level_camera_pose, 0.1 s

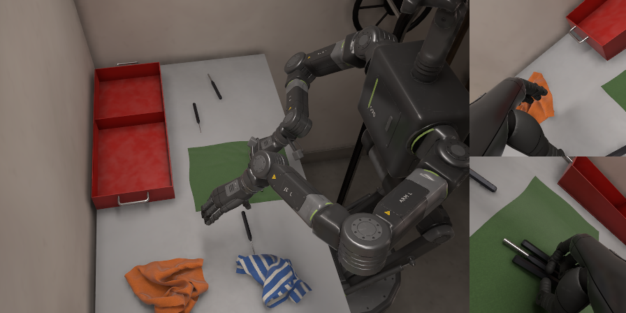R 94 1225 907, 0 100 0, -99 0 -15, 1, tips 19 33 107, 19 56 108, 7 44 65, -10 42 57, -22 41 52. L -19 1070 655, 0 100 0, 98 0 19, 96, tips 15 12 123, 21 -106 124, 4 -106 125, -13 -107 122, -28 -104 102. Base. Camera 1234, 0 79 62, 100 0 0
R524806477500600500401500485001t500500500i500500500m500500500r500500500l500500500 L495768414500600500598500519096t500500500i500500500m500500500r500500500l500500500 B500500500

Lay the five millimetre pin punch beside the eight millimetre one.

R524806477501600500401501485005t500497499i500503500r499500501l501500500
